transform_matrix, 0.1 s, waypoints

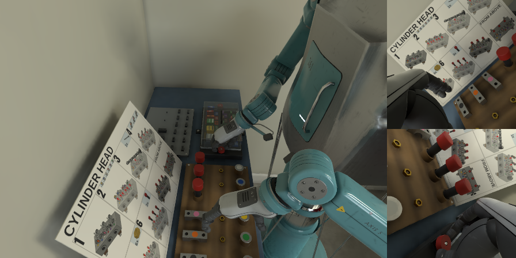R 324 -79 36, 10 -27 -96, 94 35 -1, 12, tips 16 29 124, 15 68 126, 6 43 74. L 306 274 147, -3 0 -100, -100 0 3, 96, tips 15 12 123, 21 -106 124, 4 -106 125. Base. Camera 374 547 647, 6 -76 -64, -100 -8 0
right matrix: -0.341 0.935 0.096 0.324 0.895 0.354 -0.270 -0.079 -0.286 -0.006 -0.958 0.036; gripper: 0.012; thumb: 0.016 0.029 0.124; index: 0.015 0.068 0.126; middle: 0.006 0.043 0.074
left matrix: 0.000 -1.000 -0.027 0.306 -1.000 0.000 0.000 0.274 0.000 0.027 -1.000 0.147; gripper: 0.096; thumb: 0.015 0.012 0.123; index: 0.021 -0.106 0.124; middle: 0.004 -0.106 0.125
base: 0.000 0.000 0.000

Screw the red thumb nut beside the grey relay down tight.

right matrix: -0.378 0.919 0.112 0.325 0.878 0.394 -0.271 -0.078 -0.293 -0.005 -0.956 0.037; gripper: 0.000; thumb: 0.018 0.036 0.122; index: 0.015 0.068 0.125; middle: 0.006 0.044 0.073
left matrix: 0.000 -1.000 -0.021 0.306 -1.000 0.000 -0.003 0.274 0.003 0.021 -1.000 0.147
base: 0.000 -0.001 0.000
